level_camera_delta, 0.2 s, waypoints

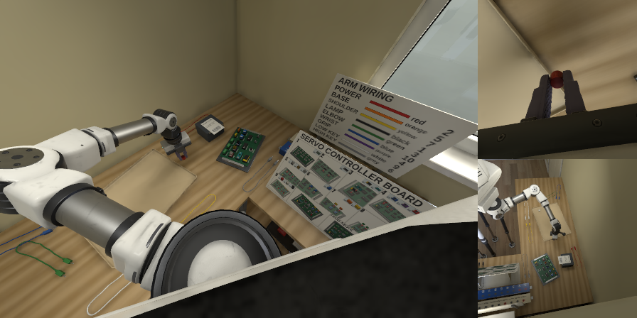R -265 609 443, 0 100 0, 81 0 59, 17. Base. Head -15 55. Camera 688, 0 82 57, 100 0 0

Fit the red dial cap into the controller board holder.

R619500554500501500483 B500500500 E501497
